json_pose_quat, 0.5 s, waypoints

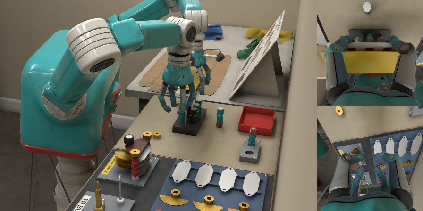R 365 -237 986, 0 0 -100, 39 -92 0, 32, tips 0 -23 123, 23 0 123, 0 23 123, -23 0 123. L 403 26 944, 0 0 -100, 54 -84 0, 101, tips 0 59 123, 58 0 124, 0 -55 124, -55 0 124. Base. Camera 401 -1384 1536, -7 90 -43, 100 8 1
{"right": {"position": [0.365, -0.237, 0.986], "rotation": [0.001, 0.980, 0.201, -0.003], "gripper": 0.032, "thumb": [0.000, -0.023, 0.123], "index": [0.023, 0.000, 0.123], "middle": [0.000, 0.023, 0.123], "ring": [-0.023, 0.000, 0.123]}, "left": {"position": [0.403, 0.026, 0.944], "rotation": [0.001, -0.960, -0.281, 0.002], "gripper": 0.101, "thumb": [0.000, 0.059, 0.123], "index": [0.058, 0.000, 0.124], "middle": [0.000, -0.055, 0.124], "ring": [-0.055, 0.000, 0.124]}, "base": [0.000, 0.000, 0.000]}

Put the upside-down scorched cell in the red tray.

{"right": {"position": [0.378, -0.180, 0.974], "gripper": 0.031, "index": [0.022, 0.000, 0.123], "middle": [0.000, 0.022, 0.123], "ring": [-0.022, 0.000, 0.123]}, "left": {"position": [0.404, 0.089, 0.982], "gripper": 0.086, "thumb": [0.000, 0.049, 0.124], "index": [0.044, 0.000, 0.125], "middle": [0.000, -0.041, 0.124], "ring": [-0.041, 0.000, 0.124]}}
